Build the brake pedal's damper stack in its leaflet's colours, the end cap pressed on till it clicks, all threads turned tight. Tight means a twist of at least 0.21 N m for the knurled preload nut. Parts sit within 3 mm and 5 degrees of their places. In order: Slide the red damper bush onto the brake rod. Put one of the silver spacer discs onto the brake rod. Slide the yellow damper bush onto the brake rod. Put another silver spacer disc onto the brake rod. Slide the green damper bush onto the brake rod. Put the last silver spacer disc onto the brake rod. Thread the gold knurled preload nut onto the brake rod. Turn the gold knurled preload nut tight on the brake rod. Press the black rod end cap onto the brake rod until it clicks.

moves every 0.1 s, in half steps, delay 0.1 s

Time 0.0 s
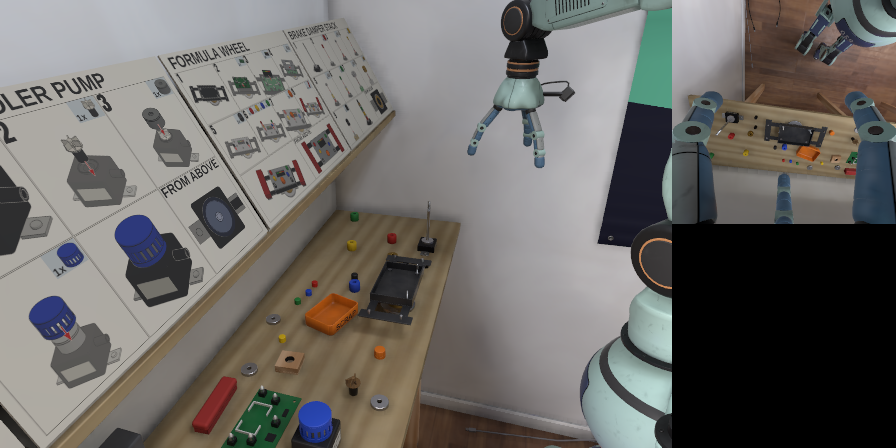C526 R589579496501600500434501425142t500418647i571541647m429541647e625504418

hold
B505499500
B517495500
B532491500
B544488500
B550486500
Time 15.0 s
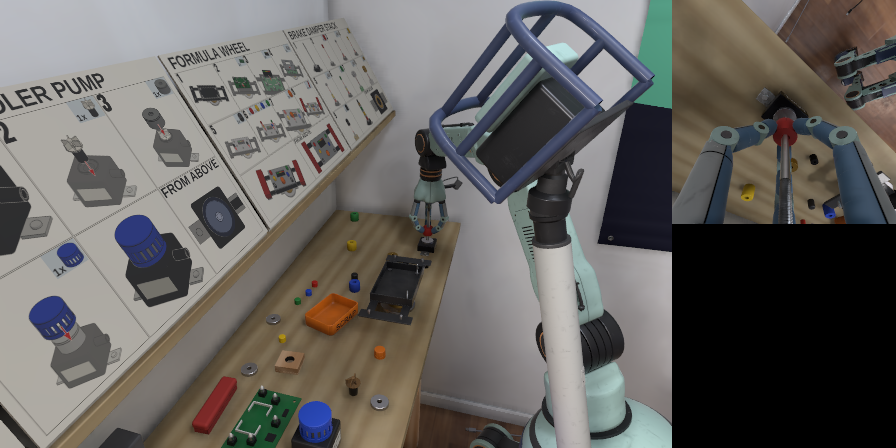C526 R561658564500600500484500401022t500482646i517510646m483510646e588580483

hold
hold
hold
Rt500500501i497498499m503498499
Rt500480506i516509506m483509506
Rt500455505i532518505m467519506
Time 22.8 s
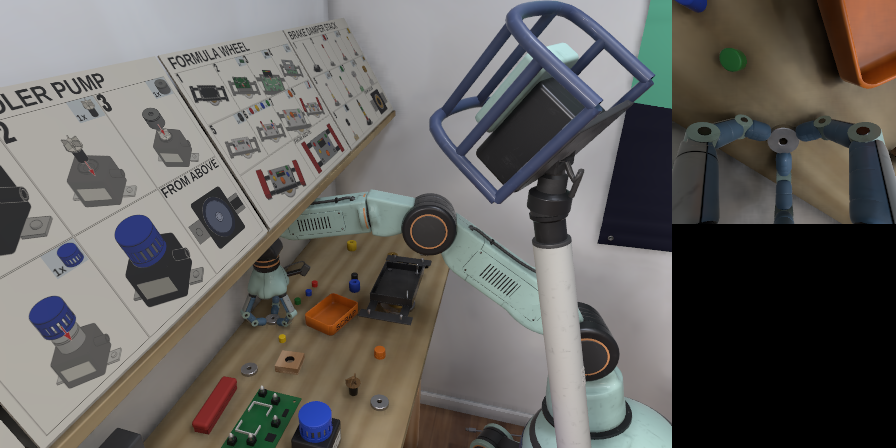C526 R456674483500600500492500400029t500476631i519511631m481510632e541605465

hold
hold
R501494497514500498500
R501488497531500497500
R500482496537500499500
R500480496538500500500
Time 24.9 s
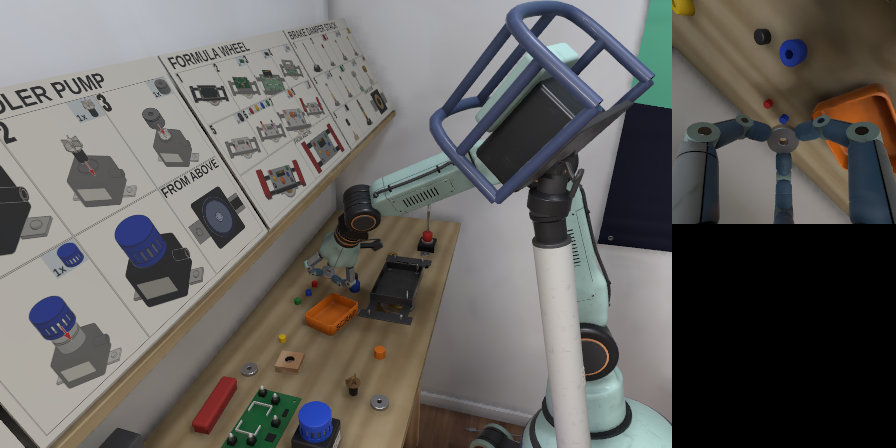C526 R493652506470587539473532409029t500476631i520510632m481510631e593571458

R576468571483508492500
R575468569484508490500
R575468569484508490500
R576470571484508490500
R576472571486506489500
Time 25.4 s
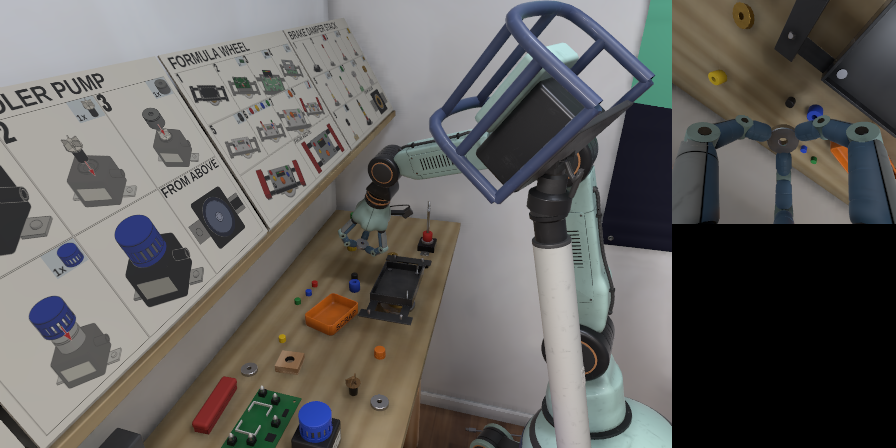C526 R515644524478594526468518407029t500476631i520510632m481510631e597570457

R576474571486506489500
R578472570486508489500
R578472570486508489500
R579474572486508489500
R576474571488508488500
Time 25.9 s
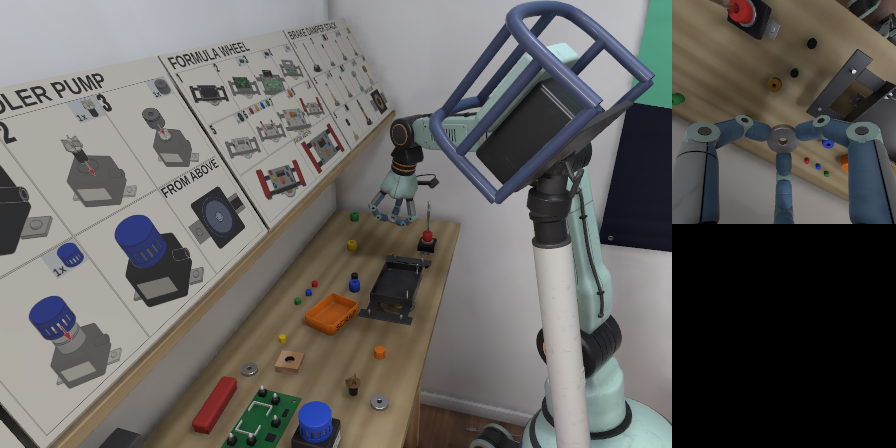C526 R536636543488598513464508407029t500476631i520510632m481510631e592572464

R576474571488508488500
R575476567488508488500
R568480563489508490500
R556484549491506491500
R541488536494504492500i494496496m505497498
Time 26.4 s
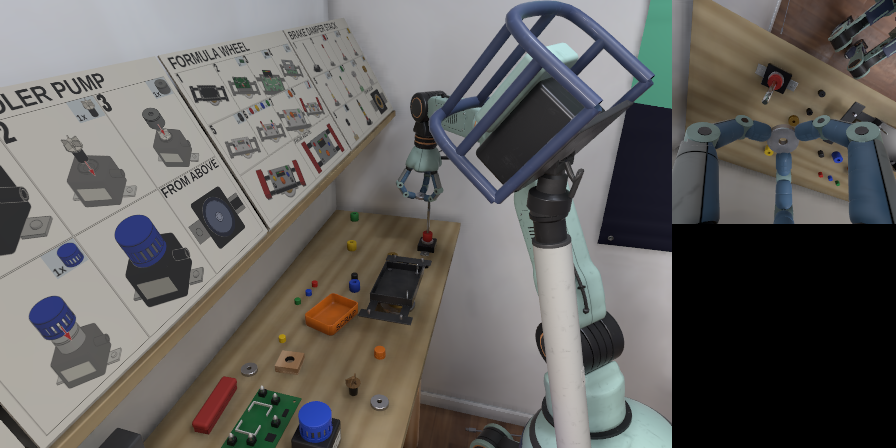C526 R556630560497600502457501410029t500476631i520510632m481510631e589579480

R522494519
hold
R500500500
hold
R500504500
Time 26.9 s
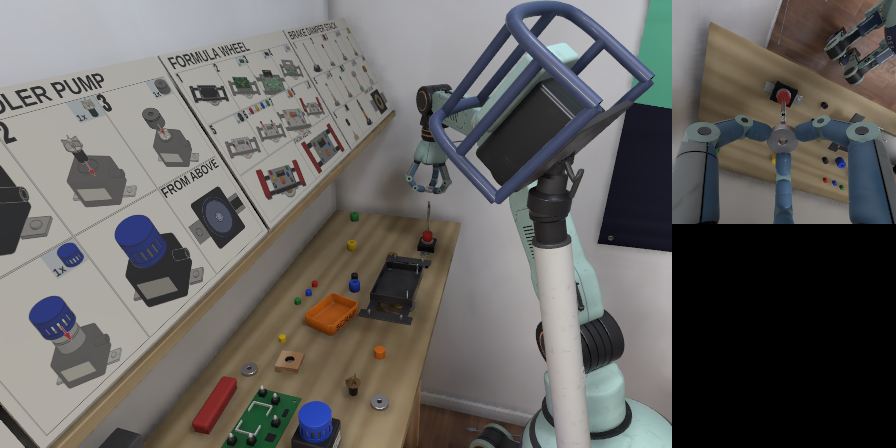C526 R561629564500600500457500410029t500476631i519510631m481510632e589580483

R499516498
R499530498
R499530498
R500524500
R500518500
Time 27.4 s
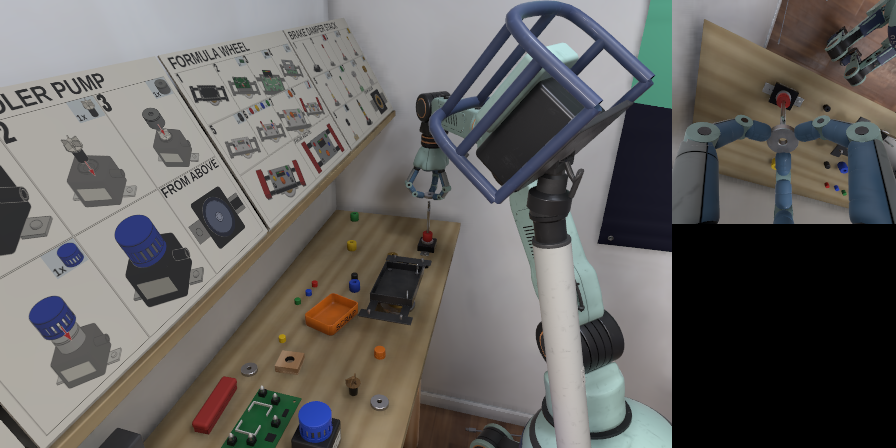C526 R560634563500600500456500410029t500476631i519510631m481510632e589580481

R500518500
R500514500
R500510500
hold
hold
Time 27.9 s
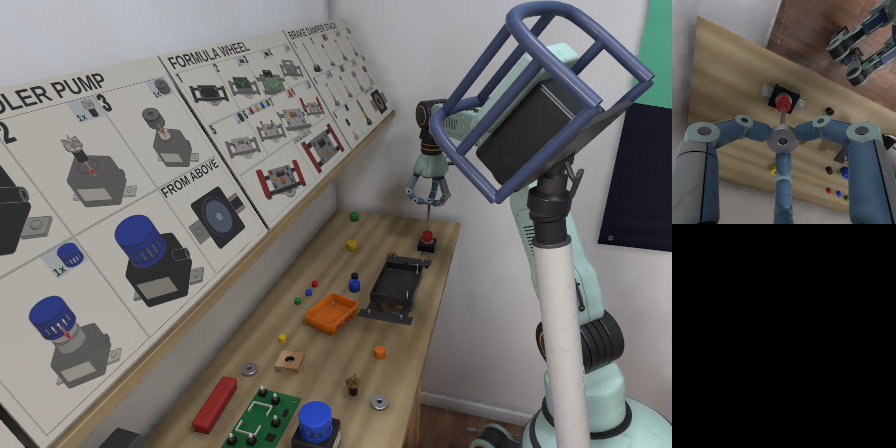C526 R561638563500600500457500410029t500476631i519510631m481510632e589579481

hold
R500514500
R500528500
R500530500
R500526500
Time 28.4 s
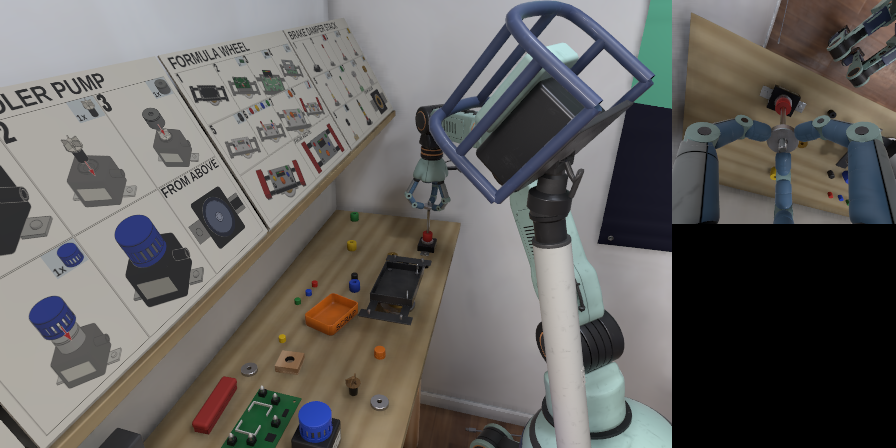C526 R560643563500600500457500410029t500476631i519510631m481510632e589579481

R502516499
R503506501
R501502502
R496502502
R497502497
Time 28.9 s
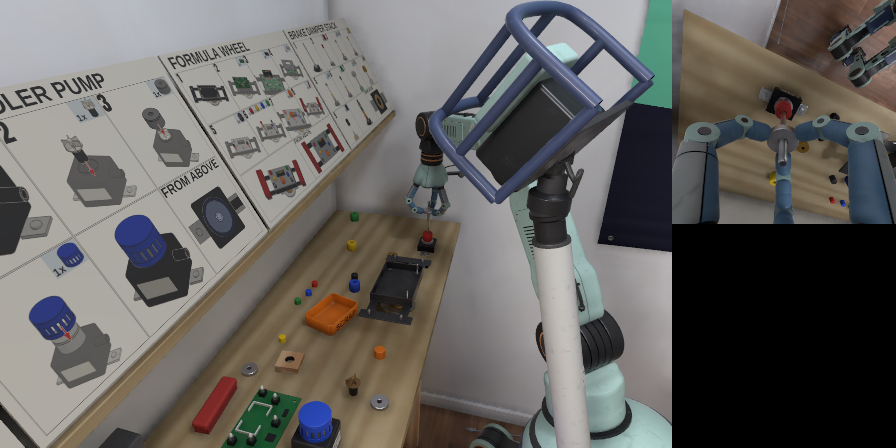C526 R560645564500600500457500410029t500476631i519510631m481510632e589580481

R498506495
R501520497
R503538501i495497498m505497497
R501548502
R500550500
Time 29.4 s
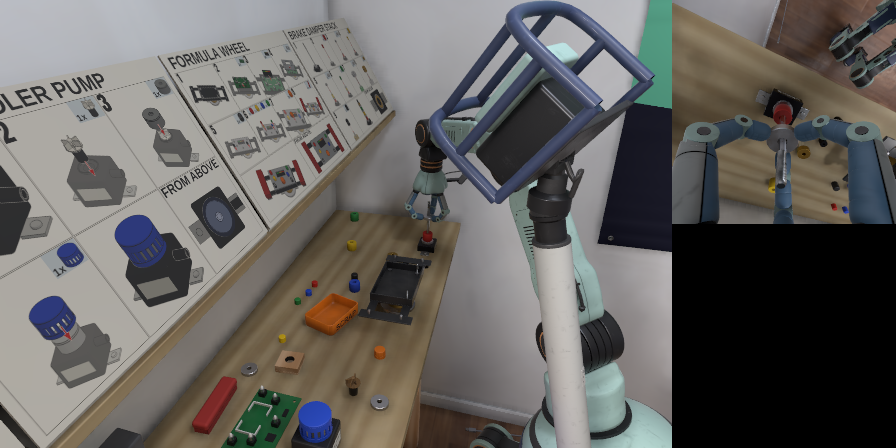C526 R560652563500600500457500410029t500476632i519510632m481510632e588580482

R500540500500502500500
R500526500
R500512500
Rt500503499i496498498m504498498
Rt500501499i499499499m501499499
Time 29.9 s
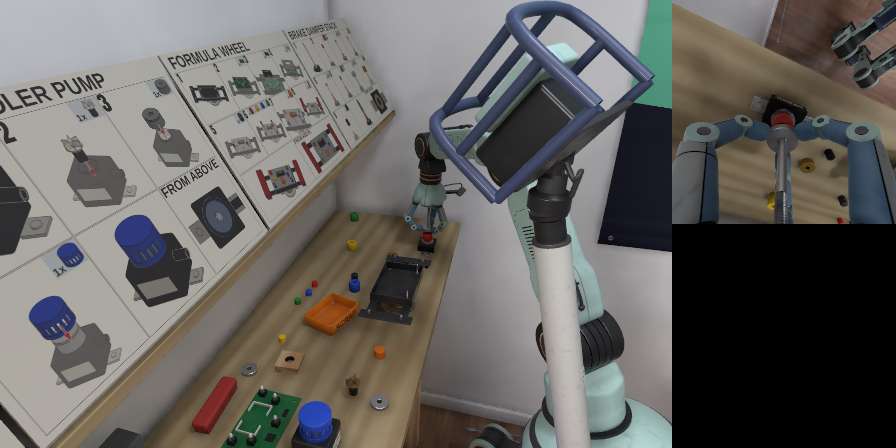C526 R560658563500600500456500410029t500476632i519510632m481510632e588580482

Rt500499500i501500500m499500500
Rt500497500i503502500m497502500
Rt500495501i504503500m496503500
Rt500492502i507505500m493505500
Rt500496500i505504500
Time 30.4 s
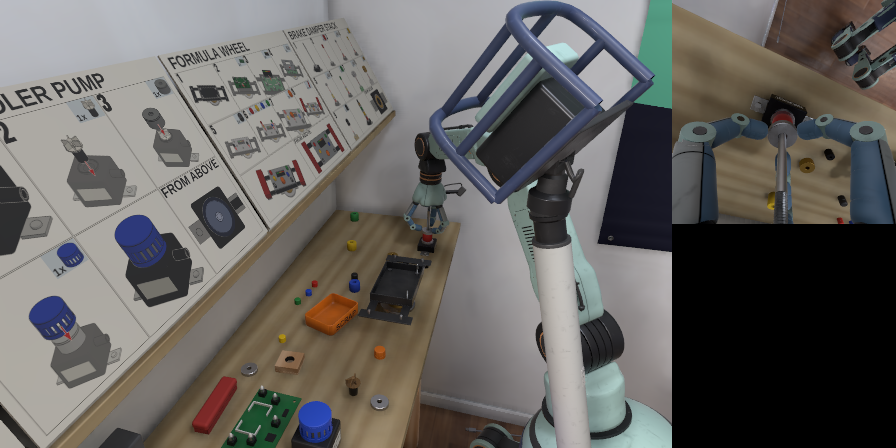C526 R560658563500600500456500410040t500470633i524513632m476513632e588580482

Rt500499500i503503501m497503501
hold
hold
R500474500i498499499m502499499
R500444500t500502499i495497498m505497498
R500422500t500500501i499499499m502499499
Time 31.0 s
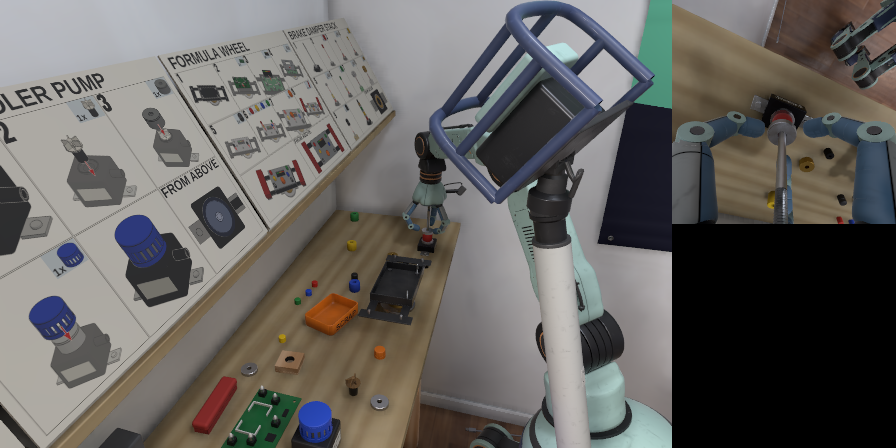C526 R560655563500600500456500410045t500469633i526515632m474515632e588580482

R500416500t500502499i497498499m503498499
R498424501501500502500t500499501i500500501m500500501
R491444500t500501499i497498499m503498499
R471466500502504505500t500501500i502501501m498501501
R449490499504510509500i502501501
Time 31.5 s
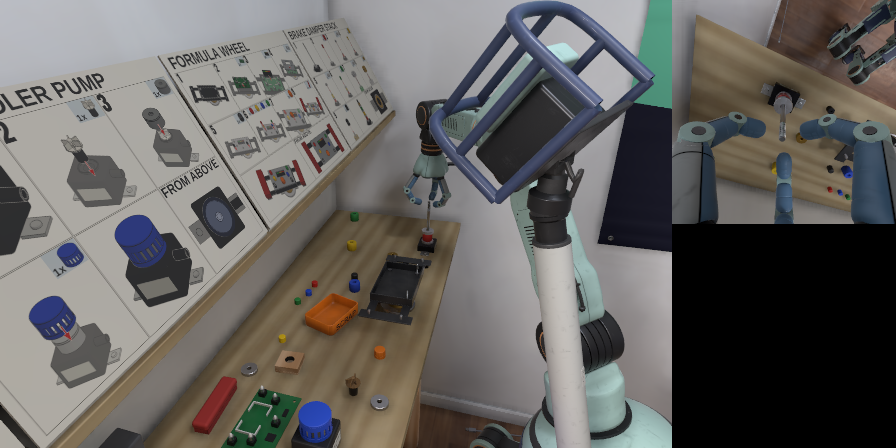C526 R559636563499600501455500411039t500470632i523513631m478513631e589579481

R428514500506514513500
R415536501505516515500
R412548500506518517500
R414552500506516519500
R414554500505516522500
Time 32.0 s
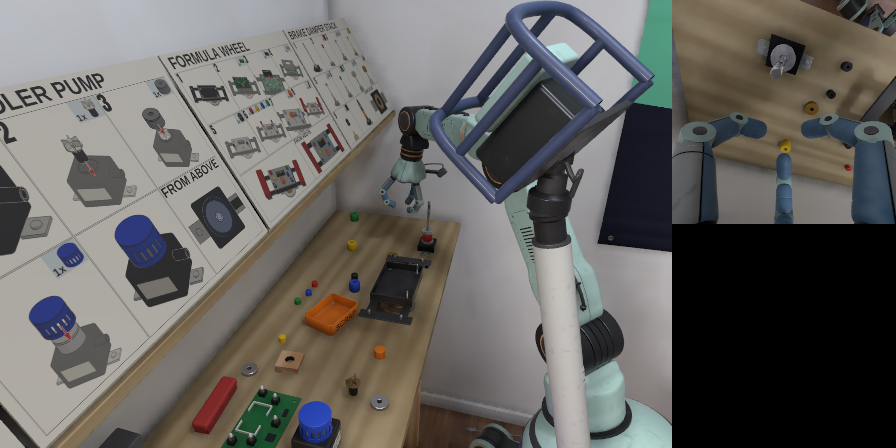C526 R538643564487599507443498418042t500471632i525514633m475514632e584581481

R418556502504516523500
R421560505503516525500
R426560507503516525500
R438548509500512520500
R447532509500510513500
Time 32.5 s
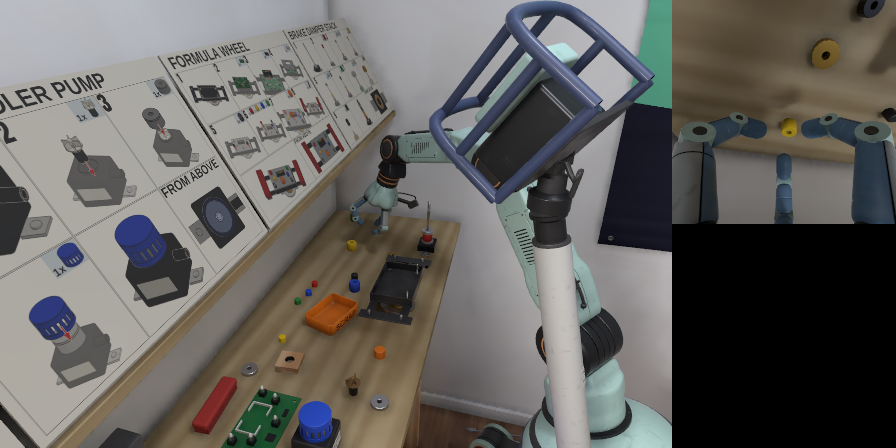C526 R516658565469594513433488426042t500471632i525514633m475514632e580584484

R468518506499506507500
R489506501
hold
hold
R487512501498502495500
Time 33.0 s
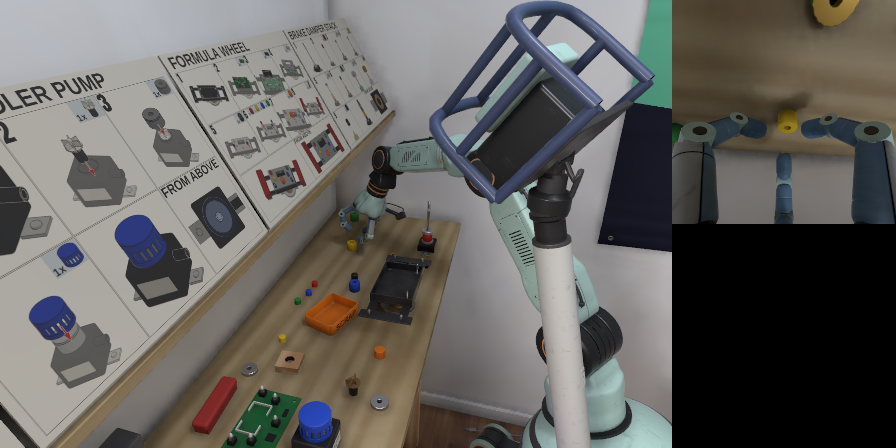C526 R510661566465593513432484429042t500471632i525514633m475514632e578586486

R474522501492504488500
R474526501491502480500
R485524500490500474500
R491522500490500474500
R494522501490502474500
